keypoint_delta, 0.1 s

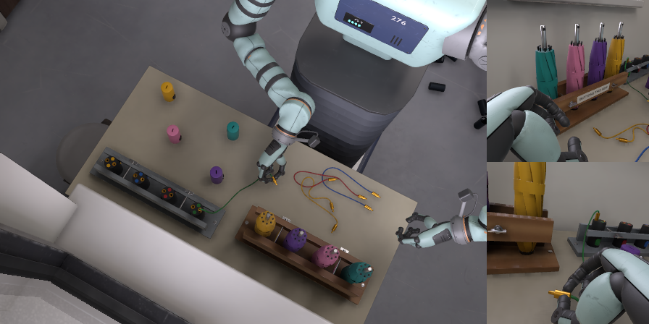R 104 1282 330, 16 81 -57, -90 -12 -43, 0, tips 14 30 90, 15 47 92, 6 37 54. L 400 1172 197, -52 71 48, 69 0 73, 8, tips 15 -25 90, 15 -54 91, 5 -36 62. Base. Camera 1312, 2 96 28, 100 -2 0

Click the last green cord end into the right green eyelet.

R487483483490514518492512514t500503499i500497499m500500501 L500500500503500503497500497t500500500i500500500m500500500 B500500500
